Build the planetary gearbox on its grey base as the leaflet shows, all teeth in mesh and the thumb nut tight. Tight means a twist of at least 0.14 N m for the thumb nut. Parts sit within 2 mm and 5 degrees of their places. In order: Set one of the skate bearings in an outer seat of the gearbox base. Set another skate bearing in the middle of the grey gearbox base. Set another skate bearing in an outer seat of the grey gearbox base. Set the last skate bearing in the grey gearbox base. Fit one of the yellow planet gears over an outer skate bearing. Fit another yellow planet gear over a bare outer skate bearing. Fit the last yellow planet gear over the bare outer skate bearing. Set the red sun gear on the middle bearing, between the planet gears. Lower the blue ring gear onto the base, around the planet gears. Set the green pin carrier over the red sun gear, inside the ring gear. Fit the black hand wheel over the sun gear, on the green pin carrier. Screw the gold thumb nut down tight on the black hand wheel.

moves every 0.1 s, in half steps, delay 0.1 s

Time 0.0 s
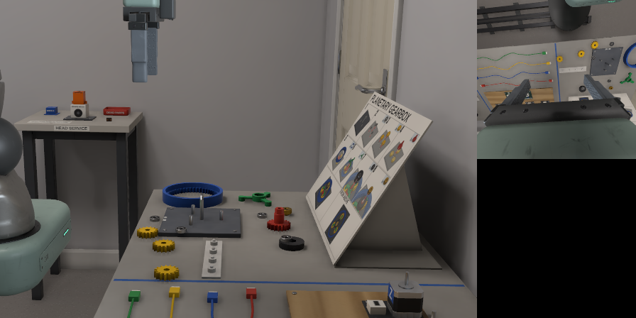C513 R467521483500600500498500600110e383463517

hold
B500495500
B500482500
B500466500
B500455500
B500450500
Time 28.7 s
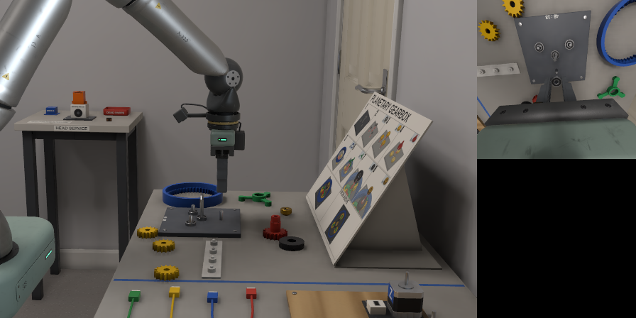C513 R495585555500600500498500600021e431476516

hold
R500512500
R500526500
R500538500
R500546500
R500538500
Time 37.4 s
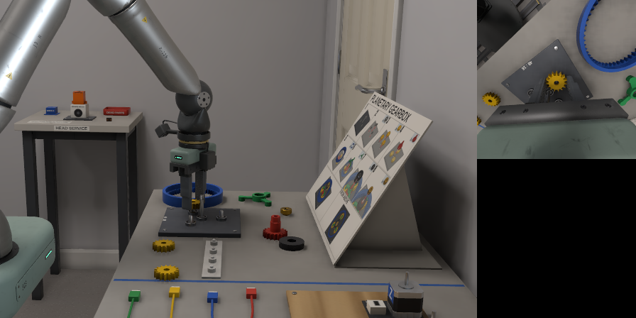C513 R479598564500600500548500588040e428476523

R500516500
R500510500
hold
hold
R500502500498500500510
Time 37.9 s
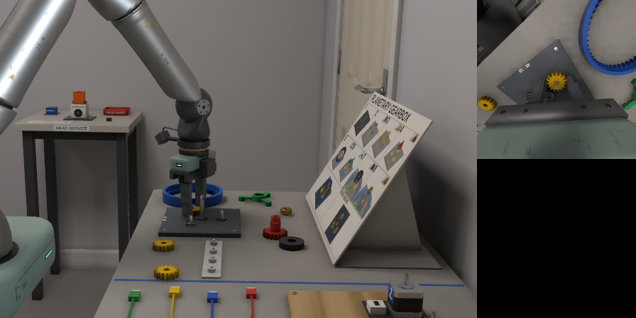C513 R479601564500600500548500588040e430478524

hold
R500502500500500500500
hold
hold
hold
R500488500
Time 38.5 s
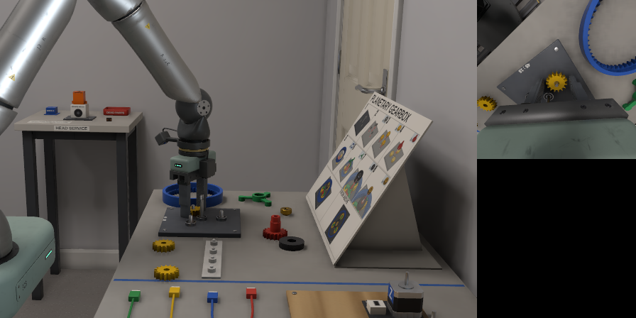C513 R479601564500600500548500588050e430478524

R500472500
R500448500
R500434498
R495436482500496500500
R493450461500492500503
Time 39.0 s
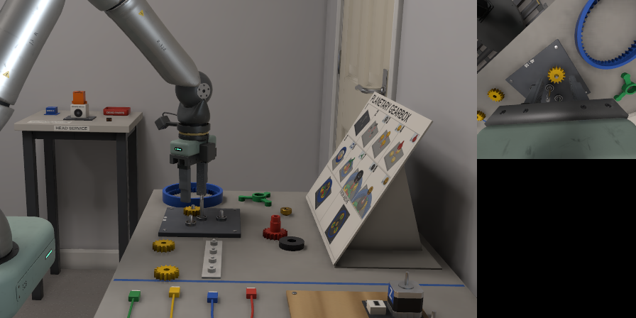C513 R479591564500600500548500588050e425474520

R486476439500486500500
R481502423500480500503
R480514412500474500500
R480516406498472502500
R478518406498474502500
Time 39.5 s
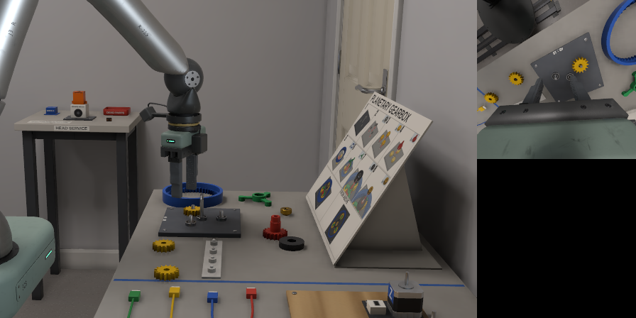C513 R475586546500600501533499594054e417468509

R478518408500474500503
R481514419500476500500
R487512431500480500500
R489508453498488500500
R492504471498492500500
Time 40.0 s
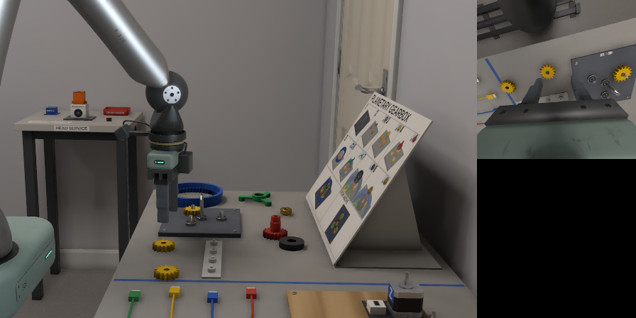C513 R470590522500600501510499599057e412465500

R499502488
hold
hold
hold
hold
R500514500
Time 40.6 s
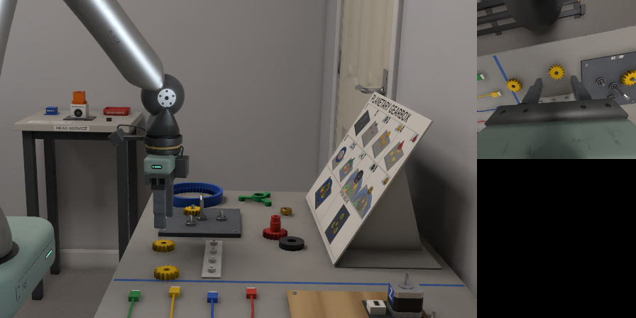C513 R469591518500600500507500600057e411465499

R500528500
R500544500
R498554500
R500544502
R500526502
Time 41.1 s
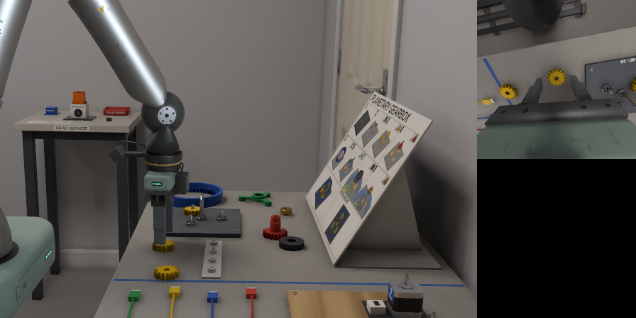C513 R469600518500600500507500600057e419468502

R500512500
hold
hold
R500500500500500500460
R500500500500500500460
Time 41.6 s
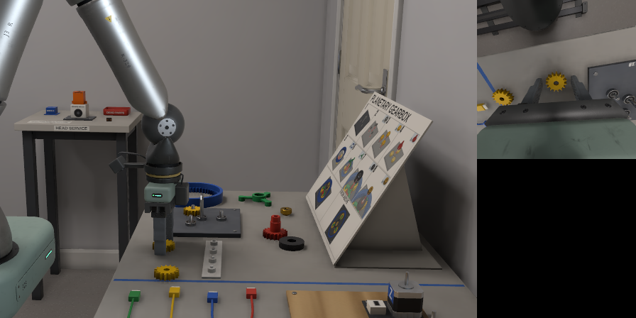C513 R469603519500600500507500600057e422469503

R500500500500500500460
R500500500500500500490
R500500500500500500490
R500500500500500500490
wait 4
R500488500
R500474500
R502454506
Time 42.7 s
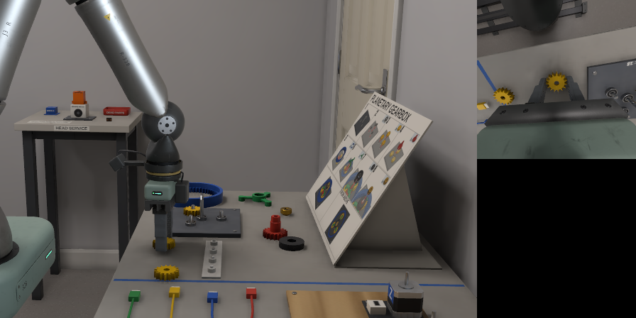C513 R469602519500600500507500600040e421469503

R507438517500498500500
R515440539500486500500
R524452562500474502500
R529470578500468502500
R529484580500464500500
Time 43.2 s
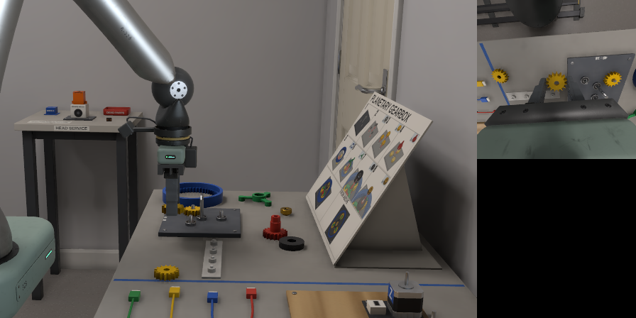C513 R473587529500600500493500600040e413466502

R527492572500466500500
R522494558502474500500
R515496541502482498500
R508496523500490498500
R505498510500496500500
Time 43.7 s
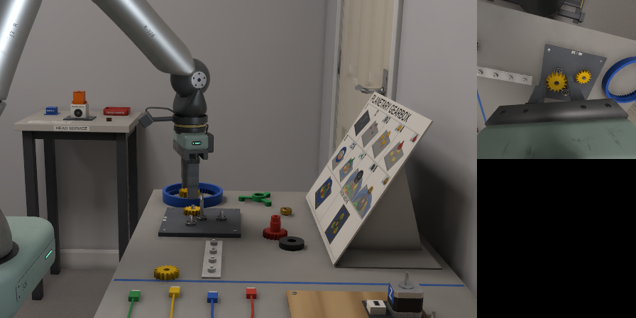C513 R479585545500600500468500595040e420469508

hold
hold
hold
hold
R500514500
R500528500
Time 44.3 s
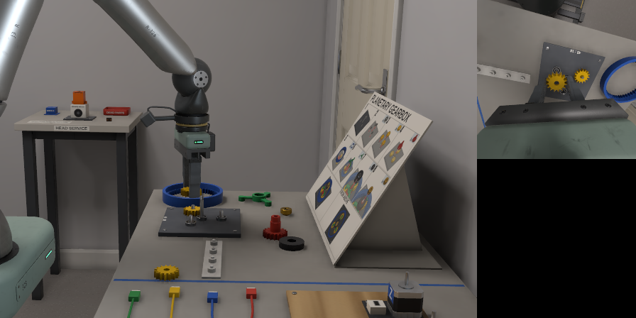C513 R480585546500600500468500595040e421469508

R500542500
R498548500
R500538500
R500526500
R500522500
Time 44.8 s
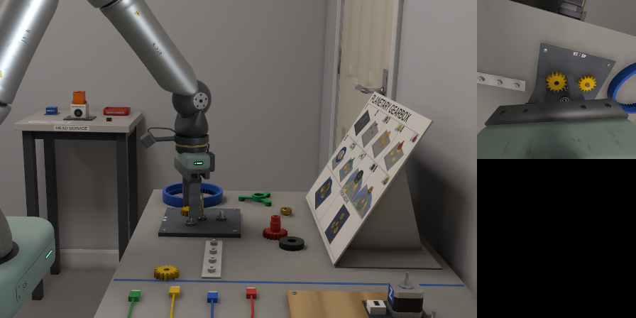C513 R480596546500600500468500595040e426472511

R500522500
R500520500
R500516500
R500508500
hold
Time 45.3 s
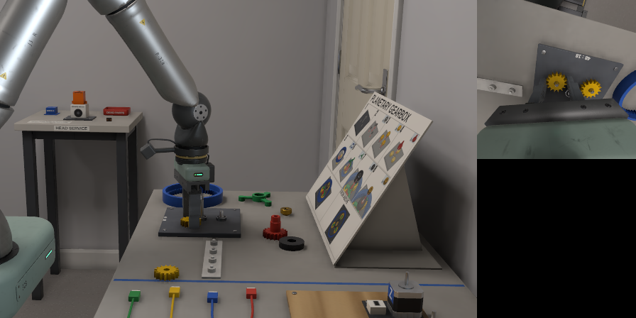C513 R479601546500600500468500595040e430474513

hold
R500502500500500500510
hold
hold
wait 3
R500488500
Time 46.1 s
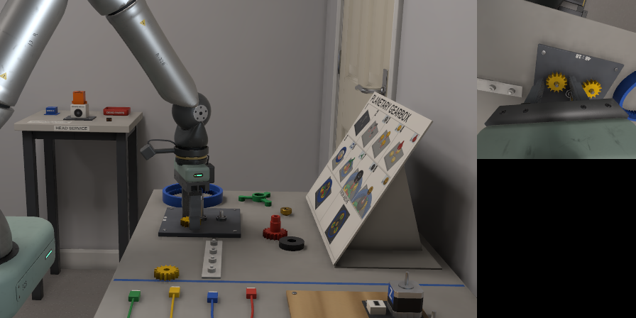C513 R479601546500600500468500595050e430474513

R500472500
R500448500
R500432498
R497434480
R497450460500502500503
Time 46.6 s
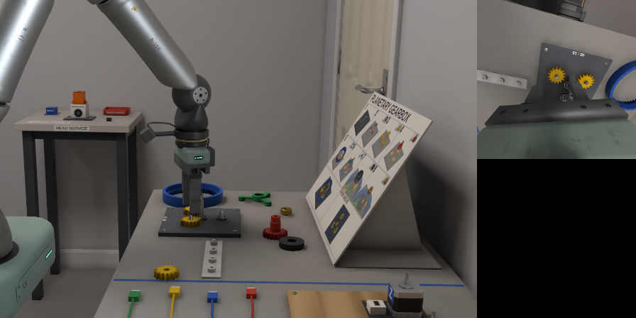C513 R479590546500600500468500595050e423471509

R494478435500504500500
R491502419500506500500
R492512407500508500500
R492512403500508500500
R493514401500506502500
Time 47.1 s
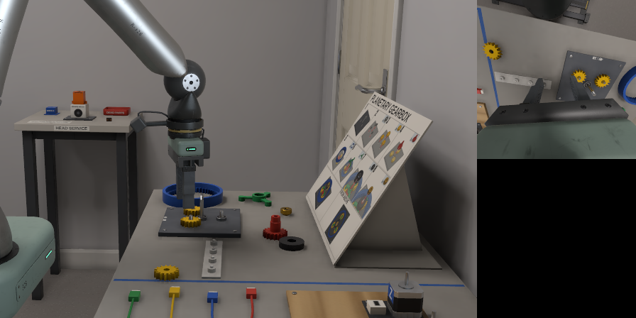C513 R478585527500600500472500596053e415466501

R491514401498506502503
R491514403498508500500
R490512405500508500500
R492512415500506500500
R495510429498504500500
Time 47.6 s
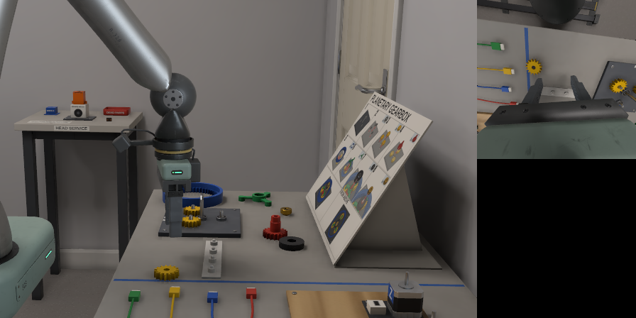C513 R475589500500600501479499598056e413465495

R495506452498504500500
R498504470
hold
R500500498
hold
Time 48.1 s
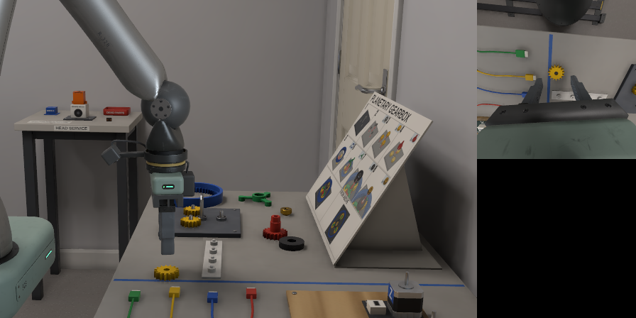C513 R474591488500600500481500598056e413465492

hold
hold
R500512500
R500528498
R500546498
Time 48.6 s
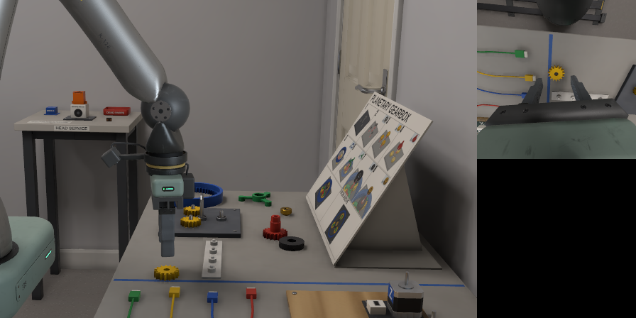C513 R474593488500600500481500598056e414466492

R500554500
R500544502
R500526500
R500512500
hold
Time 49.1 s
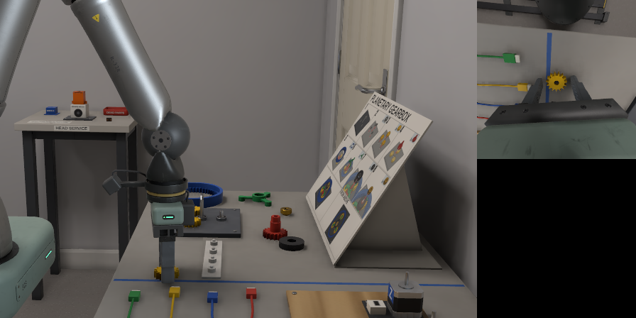C513 R474603488500600500481500598056e424469492

hold
R500500500500500500460
R500500500500500500460
R500500500500500500460
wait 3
R502488500
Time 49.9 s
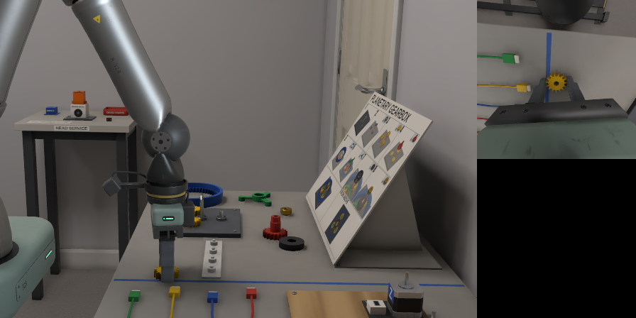C513 R474603488500600500481500598040e425469492

R502472504
R506456522
R513446543500502500500
R520458567
R524476584500502500500
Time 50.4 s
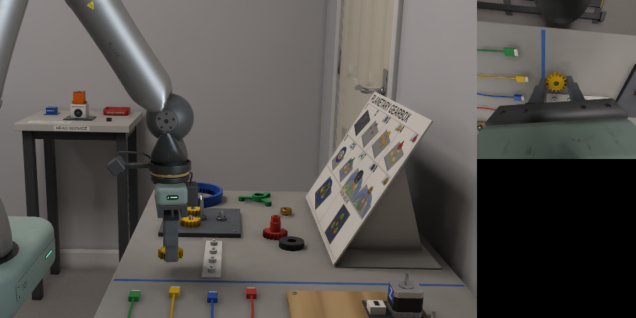C513 R476594493500600500482500598040e417467494

R528486592
R528486594502502500500
R530488594502504500500
R528488594
R528488592500502500500
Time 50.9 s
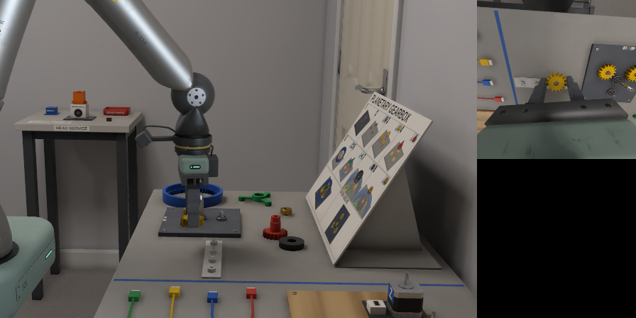C513 R484589518500600500484500599040e420468501

R528488592500502500500
R528488594502502500500
R528488592502502500500
R525490580500502498500
R520492565500502498500
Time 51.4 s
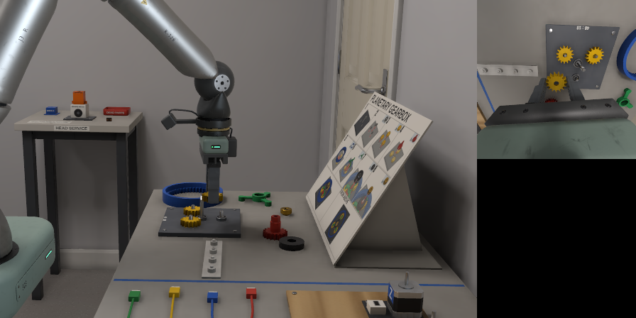C513 R491586544499600500486500599040e428472510

R513492545
R508496527
R503498512
R502500504
hold
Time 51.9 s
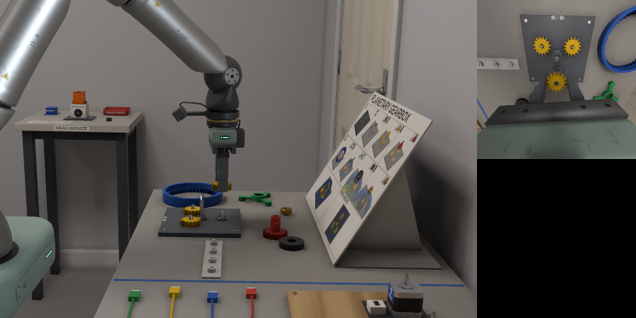C513 R494584555500600500487500599040e431475515

hold
hold
hold
R500500498
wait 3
R500514500
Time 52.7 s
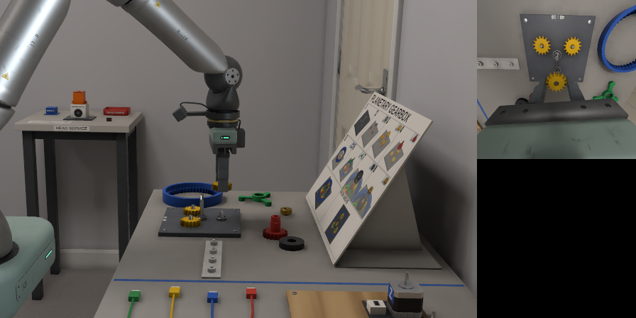C513 R495584555500600500487500599040e431475515

R500530500
R500544500
R500550500
R500542500e515514517
R500526500
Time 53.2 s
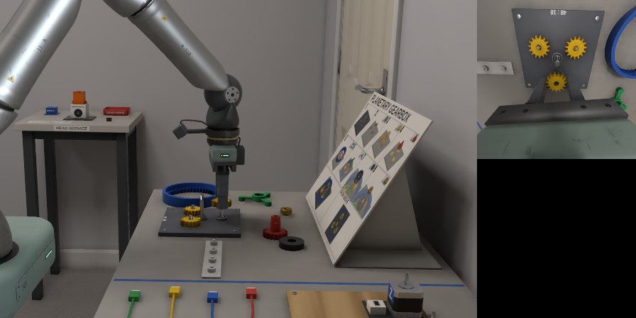C513 R495594555500600500487500599040e435478517

R500522500
R502524500
R500520500
R500516500
hold
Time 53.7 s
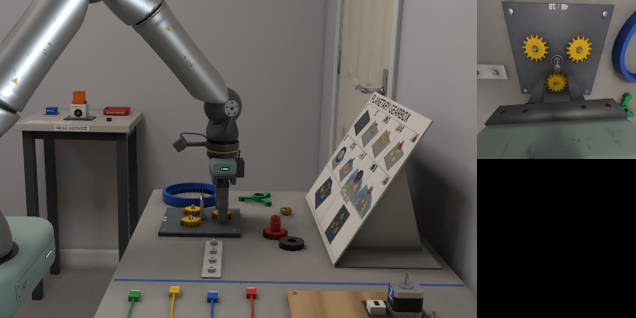C513 R495600555500600500487500599040e437480520

R500502500
hold
hold
R500502500500502500510
hold
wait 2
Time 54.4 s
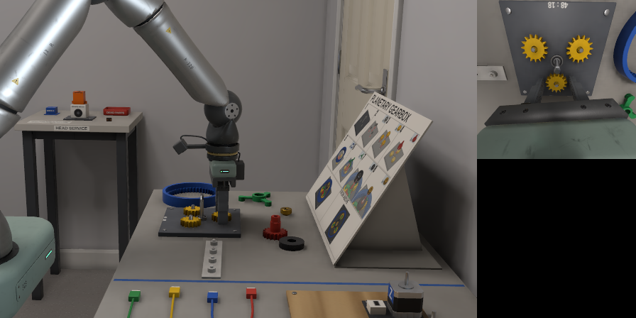C513 R495601555500600500488500599050e438481520

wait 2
R500488500
R500472500
R500452500
R502438498
R515436491
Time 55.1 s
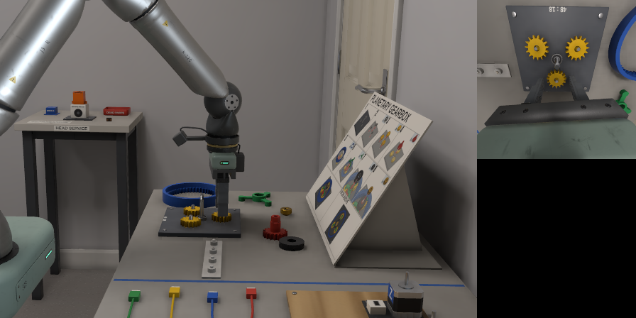C513 R495595555500600500488500599050e435479519

R527448484500500500496
R546478473
R561506464500500502495
R573520457
R575522455500500500497
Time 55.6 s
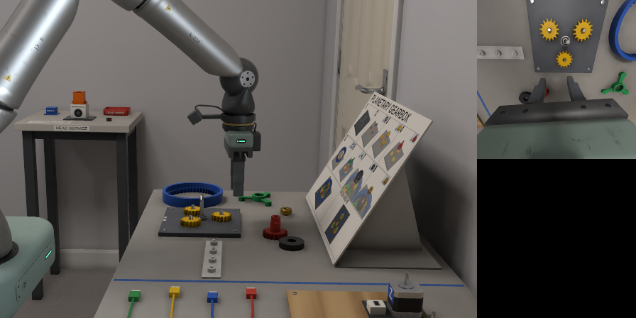C513 R505585549500600500488500599042e436478515

R567520458
R556518468
R540512477
R523506486
R509502493
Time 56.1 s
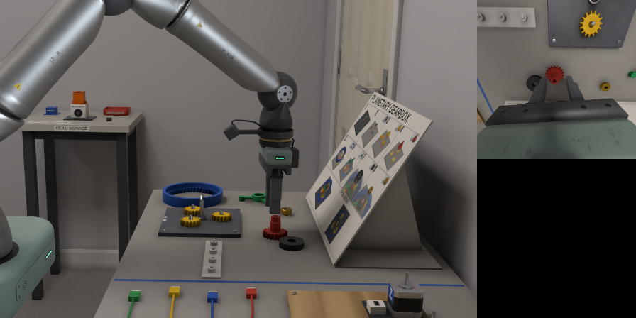C513 R521590539499600500488500599039e448486513

hold
hold
hold
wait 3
R500500502
hold
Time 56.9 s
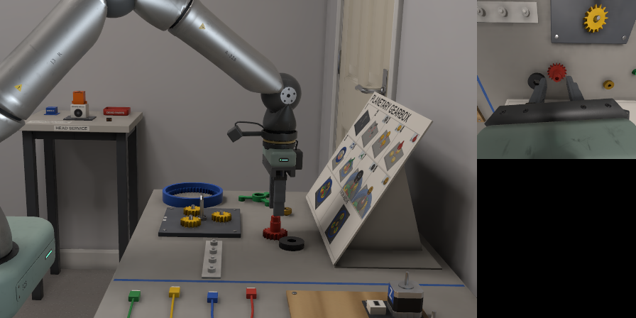C513 R522591538500600500488500599039e449486513

hold
hold
R500508502
R500520502
R500532502
R500538500
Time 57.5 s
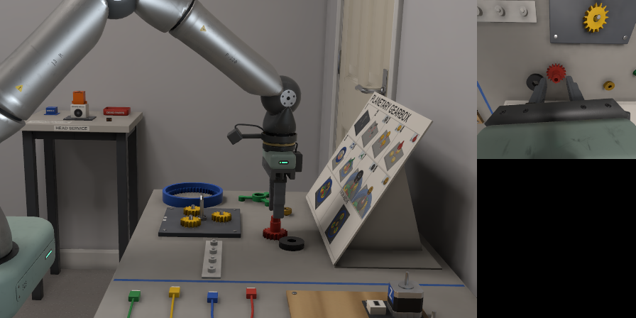C513 R522593539500600500488500599039e450487513

R500532500
R500520500
R500510500
hold
hold
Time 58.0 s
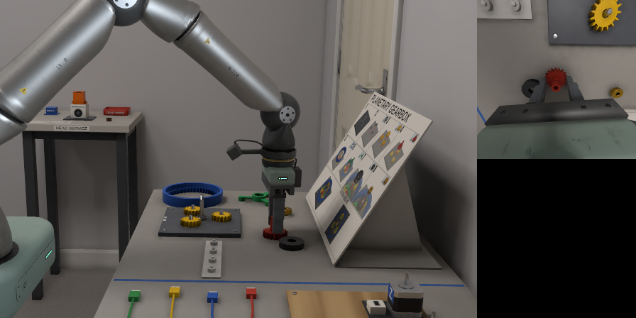C513 R522600539500600500488500599039e452490514

R500500500500498500461
hold
hold
hold
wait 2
R500484500
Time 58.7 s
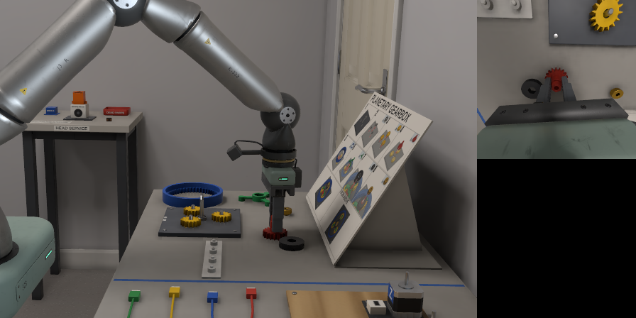C513 R522600539500600500487500599020e452490514

R496466502500502500500
R482442507500504500500
R463430516500508500500
R434442528500518500500
R413464536500528500500
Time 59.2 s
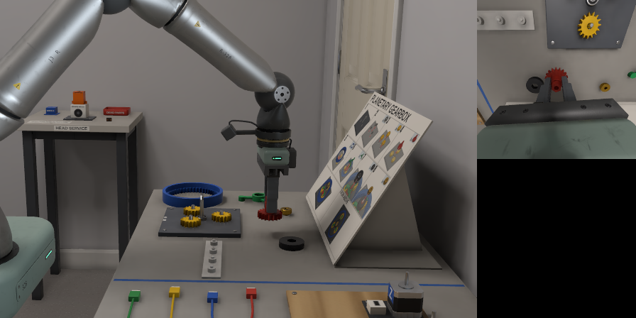C513 R518588541500600500491500600020e445484513

R403478542500532500500
R403484542500532500500
R411488538500530502500
R426488531500526502500
R448492523500518502500
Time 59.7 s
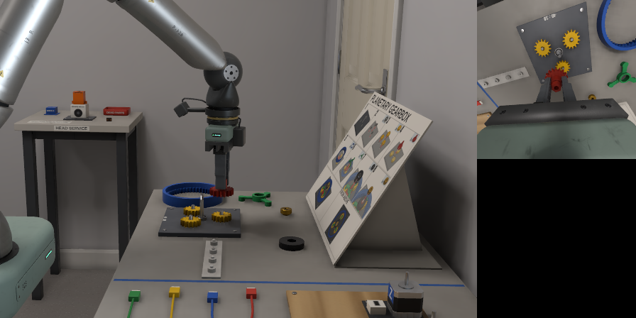C513 R493582552501600500520500598020e426473515

R467496514500510500500
R486498505
R496498502
R500500500500500502500
hold
